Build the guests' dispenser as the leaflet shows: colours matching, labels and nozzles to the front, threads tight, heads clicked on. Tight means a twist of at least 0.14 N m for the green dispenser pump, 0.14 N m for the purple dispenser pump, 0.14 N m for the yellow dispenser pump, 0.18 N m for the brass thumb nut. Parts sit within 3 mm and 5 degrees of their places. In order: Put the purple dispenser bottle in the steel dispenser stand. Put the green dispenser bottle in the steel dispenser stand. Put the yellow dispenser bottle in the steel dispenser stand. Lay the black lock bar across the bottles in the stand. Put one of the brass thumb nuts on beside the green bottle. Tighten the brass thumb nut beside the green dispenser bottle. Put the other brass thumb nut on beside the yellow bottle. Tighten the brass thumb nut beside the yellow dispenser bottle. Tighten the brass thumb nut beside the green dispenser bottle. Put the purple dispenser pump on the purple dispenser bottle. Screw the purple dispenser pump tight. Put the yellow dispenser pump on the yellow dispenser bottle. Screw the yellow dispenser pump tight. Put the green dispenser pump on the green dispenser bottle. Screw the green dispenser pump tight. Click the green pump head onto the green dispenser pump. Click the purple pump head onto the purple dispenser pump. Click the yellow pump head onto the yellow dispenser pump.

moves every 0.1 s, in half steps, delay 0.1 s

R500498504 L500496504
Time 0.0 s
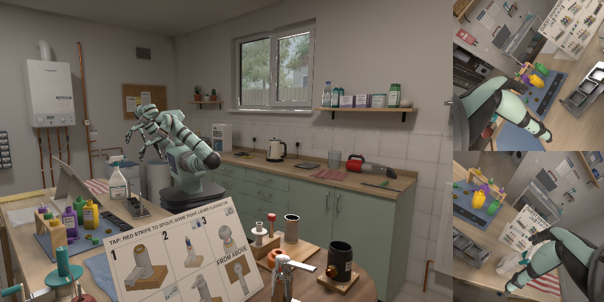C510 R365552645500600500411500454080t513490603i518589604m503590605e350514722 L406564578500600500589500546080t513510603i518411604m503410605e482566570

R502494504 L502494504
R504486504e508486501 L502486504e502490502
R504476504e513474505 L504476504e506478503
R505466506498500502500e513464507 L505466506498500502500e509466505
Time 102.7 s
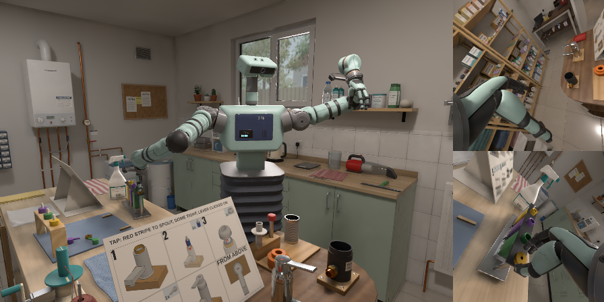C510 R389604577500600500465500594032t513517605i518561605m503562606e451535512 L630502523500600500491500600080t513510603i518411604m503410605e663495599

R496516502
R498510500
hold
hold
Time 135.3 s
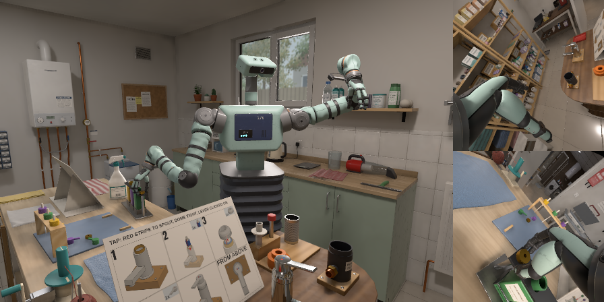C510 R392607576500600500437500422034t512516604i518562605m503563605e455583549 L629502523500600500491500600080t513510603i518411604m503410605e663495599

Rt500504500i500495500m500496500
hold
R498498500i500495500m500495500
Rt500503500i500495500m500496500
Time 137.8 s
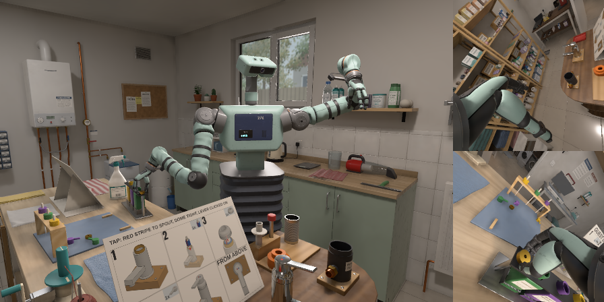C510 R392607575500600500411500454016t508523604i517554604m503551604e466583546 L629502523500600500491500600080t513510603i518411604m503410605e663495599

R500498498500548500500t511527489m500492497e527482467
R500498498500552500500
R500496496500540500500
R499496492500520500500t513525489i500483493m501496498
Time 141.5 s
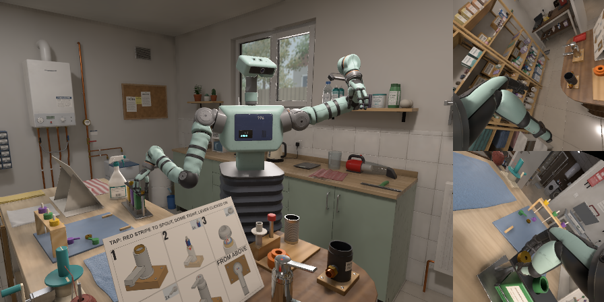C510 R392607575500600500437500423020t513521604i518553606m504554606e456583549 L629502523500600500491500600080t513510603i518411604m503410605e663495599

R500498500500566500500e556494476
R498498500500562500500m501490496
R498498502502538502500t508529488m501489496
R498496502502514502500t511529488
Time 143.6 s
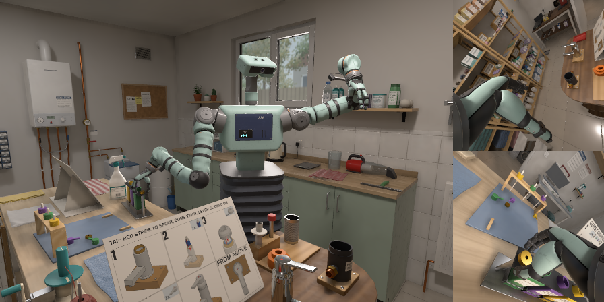C510 R392607575500600500407500463039t512513605i518565605m504565606e468582544 L629502523500600500491500600080t513510603i518411604m503410605e663495599

R498476502
R496460496500502500500
R475464468500510500500
R454480436500520498500
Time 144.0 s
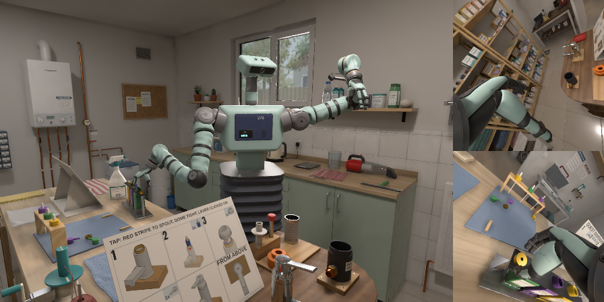C510 R392602574500600500407500464039t512514604i517565605m503565606e466580542 L629502523500600500491500600080t513510603i518411604m503410605e663495599

R440502417500526500500
R433524410500530502500
R433536410500530502500
R433540410500528502500
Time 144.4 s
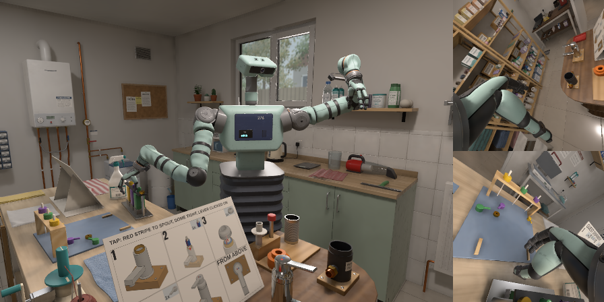C510 R380603558501600500402501482039t512514604i517565605m503565606e466577537 L629502523500600500491500600080t513510603i518411604m503410605e663495599

R433542410498528502500
R435546412498530502500
R435548412500530502500
R437546414500526502500
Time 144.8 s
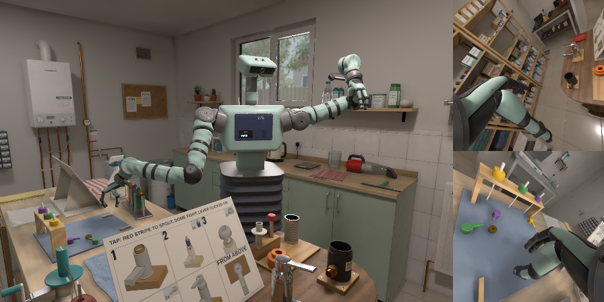C510 R366613538501600500400501504039t512514604i517565605m503565606e460572533 L629502523500600500491500600080t513510603i518411604m503410605e663495599

R444544423500524502500
R453542434498520504500
R467536455498514502500
R481526474498508502500
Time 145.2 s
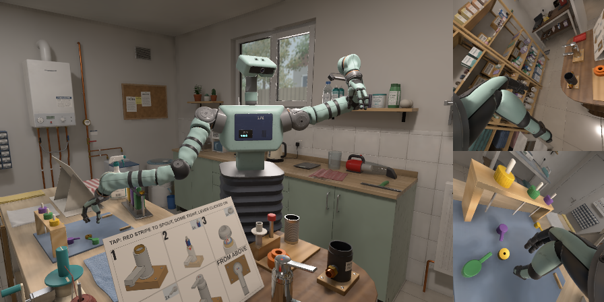C510 R352624519501600501403500524039t512514604i517565605m503565606e444566533 L629502523500600500491500600080t513510603i518411604m503410605e663495599

R491512489498504502500
R498502498
hold
hold
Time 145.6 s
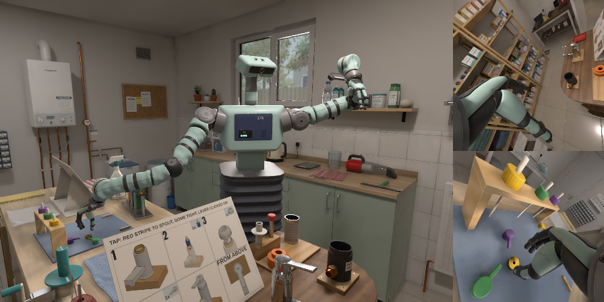C510 R350627517500600500404500527039t512514604i517565605m503565606e441566534 L629502523500600500491500600080t513510603i518411604m503410605e663495599

hold
Re498516516
Re495528533
Re492530541
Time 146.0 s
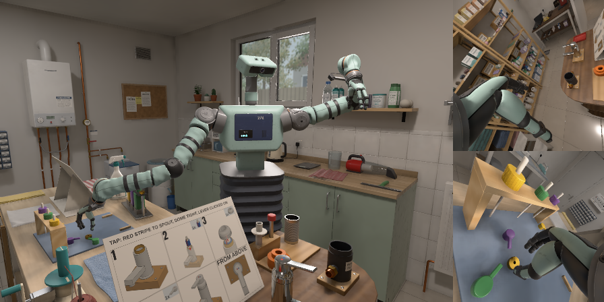C510 R351627516500600500404500527039t512514604i517565605m503565606e441567535 L629502523500600500491500600080t513510603i518411604m503410605e663495599

Re488528543
Re484524544
Re480520544
hold
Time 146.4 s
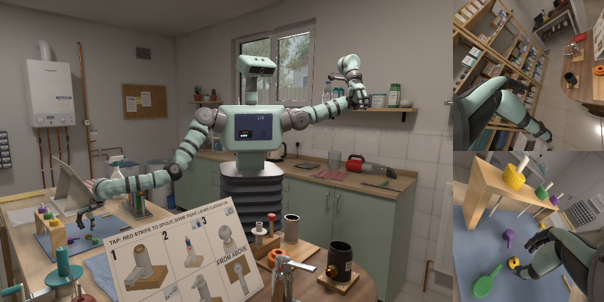C510 R351627517500600501404500527039t512514604i517565605m503565606e439573544 L629502523500600500491500600080t513510603i518411604m503410605e663495599

Re493504513
hold
hold
R500500502
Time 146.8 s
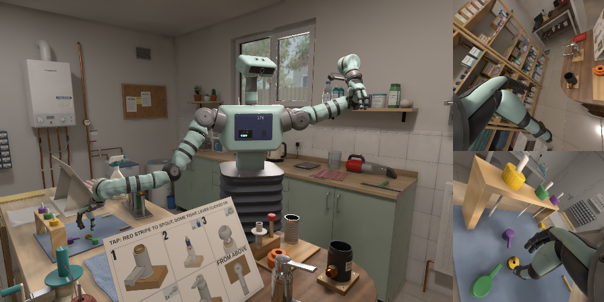C510 R351627517500600500404500527039t512514604i517565605m503565606e437575549 L629502523500600500491500600080t513510603i518411604m503410605e663495599

R502516502
R502532502
R500534502
R500528502
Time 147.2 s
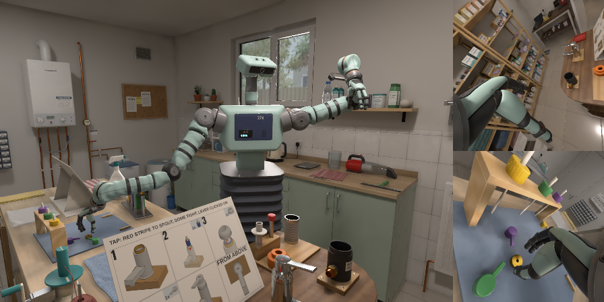C510 R351631517500600500404500527039t512514604i517565605m503565606e436574549 L629502523500600500491500600080t513510603i518411604m503410605e663495599

R500520502
R500514502
hold
hold
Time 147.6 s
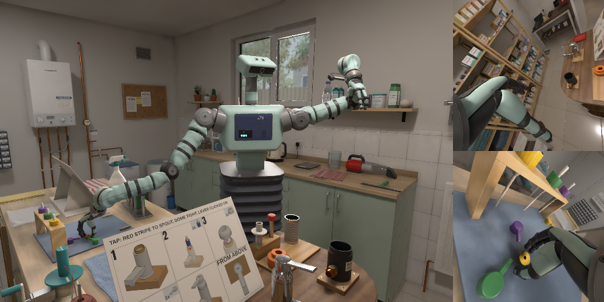C510 R351637517500600500404500527039t512514604i517565605m503565606e434574550 L629502523500600500491500600080t513510603i518411604m503410605e663495599

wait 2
R500498500
Rt500506500i500495500m500494500
Rt500511500i500489500m500488500
Rt500512500i500488500m500487500
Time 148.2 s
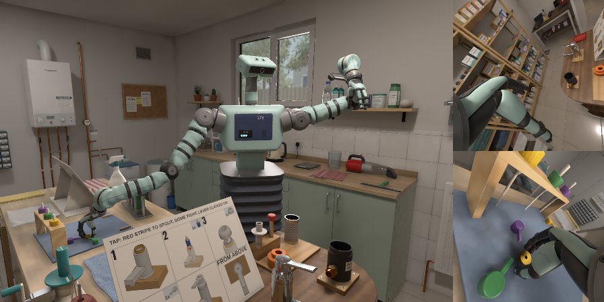C510 R351637517500600500404500527034t512516605i517562605m503563606e434574550 L629502523500600500491500600080t513510603i518411604m503410605e663495599

Rt500504500i500496500m500499499
Rt501504499i500498499m501499499
Rt501509497i500496498m501498498
Rt501510497i500494498m500496499
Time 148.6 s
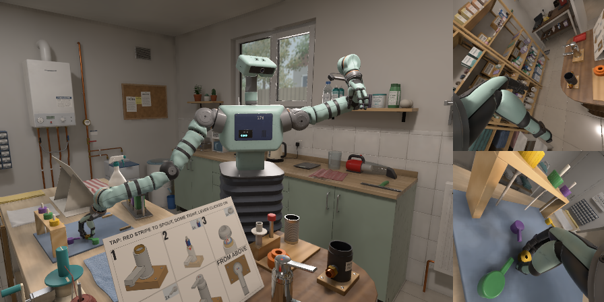C510 R351637517500600500404500527022t512522605i518556605m503557605e434573550 L629502523500600500491500600080t513510603i518411604m503410605e663495599

hold
R500488502t500506499i500496499
R500470502
R501448512500498500500
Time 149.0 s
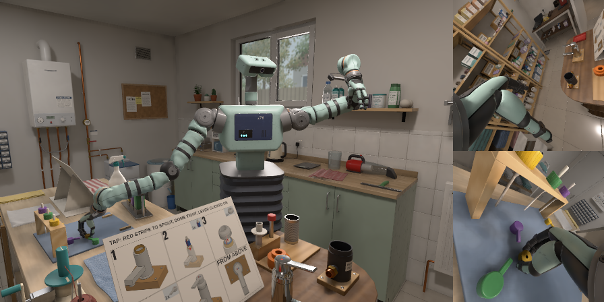C510 R351635517500600500404500527020t513523604i518556605m503556605e434574550 L629502523500600500491500600080t513510603i518411604m503410605e663495599

R503428532500492500500
R506424560500482500500t501508498i499495499
R507432590500472500500t501509498m501496499
R507446610502466500500t501510498i500494499
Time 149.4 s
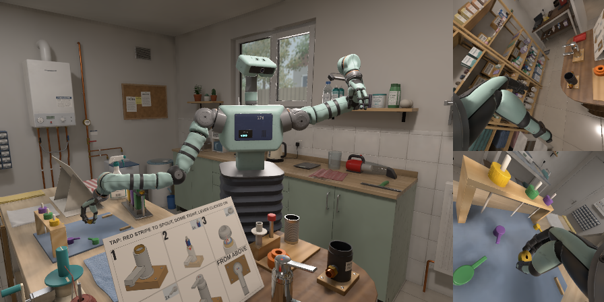C510 R351621526500600499401500517020t513523604i518555605m503556605e441579552 L629502523500600500491500600080t513510603i518411604m503410605e663495599

R505456616502466498500e511534575
R506464618500464498500t501510497i500493498m500495498
R506470618500462500500
R506470620500462500500
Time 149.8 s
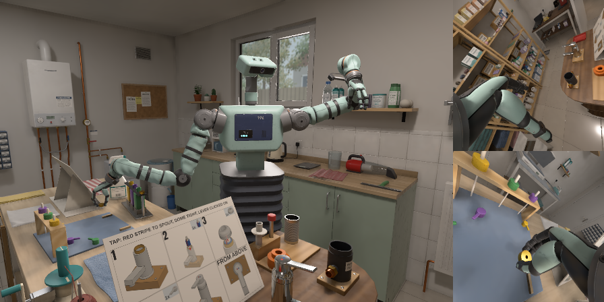C510 R353612551500600500401500490019t513523604i518555605m504555605e444587568 L629502523500600500491500600080t513510603i518411604m503410605e663495599

R508474620500464498500
R508474620500464498500
R506472620500462500500
R506474622500462500500
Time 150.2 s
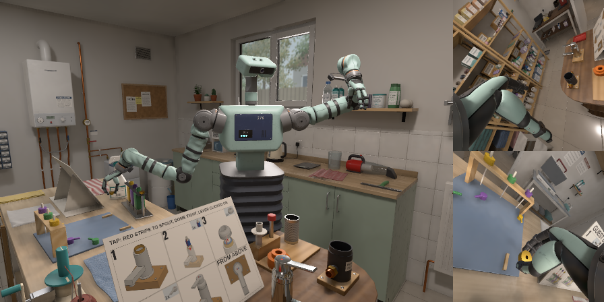C510 R354606577500600500407500462019t513523604i518554605m503555605e443588588 L629502523500600500491500600080t513510603i518411604m503410605e663495599

R508474620500464498500
R508474620500464498500e483468590
R506476620500462500500e480460584
R507480612500464500500e482456578
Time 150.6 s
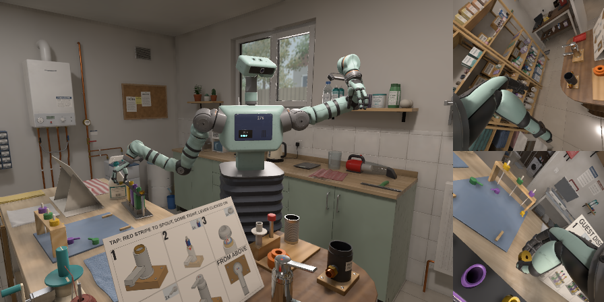C510 R356601604500600500422500437019t513523604i518554605m503555605e440583609 L629502523500600500491500600080t513510603i518411604m503410605e663495599

R508484600500468498500e483456568
R506492578500476500500e485464550
R503500552500484500500e489476529
R501502528502492500500
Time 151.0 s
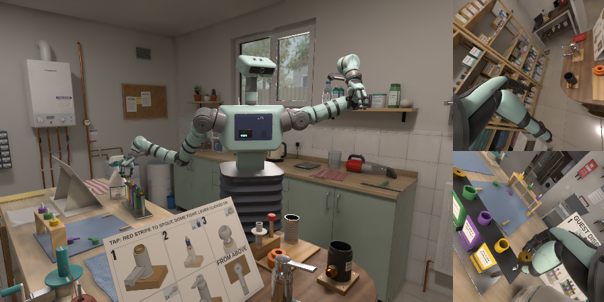C510 R357599625500600499438499422019t513523604i518554605m503555605e436574624 L629502524500600500491500600080t513510603i518411604m503410605e663495599

hold
Rt500509498i499496499m500496499
R502498498t500507498i500497499m500497499
hold
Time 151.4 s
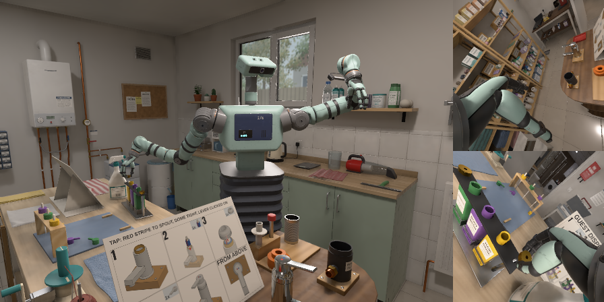C510 R357600627500600500440500420019t513523604i518555605m503555605e435573626 L629502523500600500491500600080t513510603i518411604m503410605e663495599

Ri500496499
hold
hold
hold
R501510492500498502500
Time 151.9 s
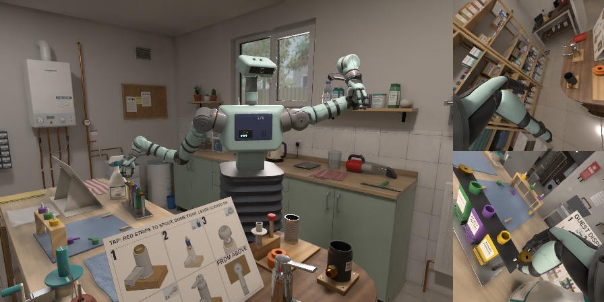C510 R357600627500600500439500420020t513523604i518555605m503555605e435573626 L629502524500600500491500600080t513510603i518411604m503410605e663495599

R501522490500498504500
R501518492500500504500
R500512496
R500510498
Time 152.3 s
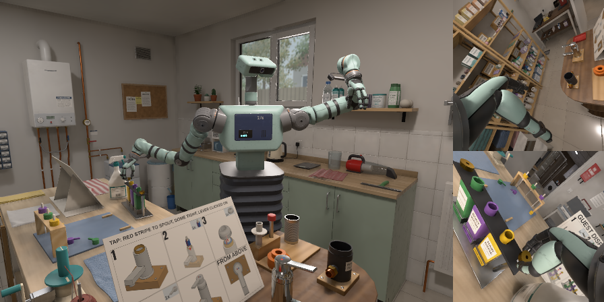C510 R357604626498600500440499420020t513523604i518555605m503555605e436575624 L629502523500600500491500600080t513510603i518411604m503410605e663495599

R500508498
R500504498
hold
Rt500508499
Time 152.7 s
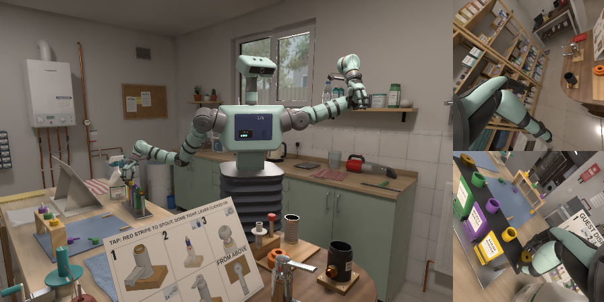C510 R357606626498600500440498420020t513522604i518555605m503555605e437575623 L629502524500600500491500600080t513510603i518411604m503410605e663495599

hold
R500500498500508500500
R500500496500544500500e524526478
R499500494500580500500t501509498i499496499m501496499
R497500494500598500500t502511497i499495499e541548442
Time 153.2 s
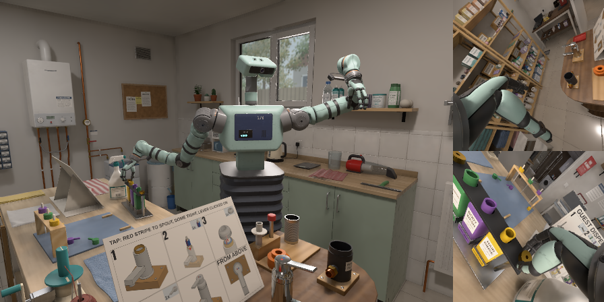C510 R357606626498600500429499430020t512522604i518555605m503555605e439577621 L629502524500600500491500600080t513510603i518411604m503410605e663495599

R497500494500602500500
R497500494500602500500m500495498e514534418
R495500494502600500500
R495500494502602500500
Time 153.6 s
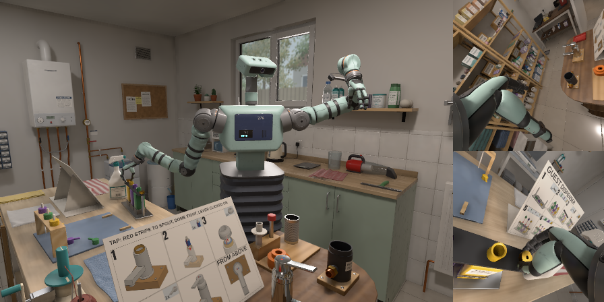C510 R356606626499600501400499507019t511523604i517555605m504556605e445587602 L629502524500600500491500600080t513510603i518411604m503410605e663495599

R495500494502602500500
R496500496502602500500
R496500496502602500500
R498498496502602498500
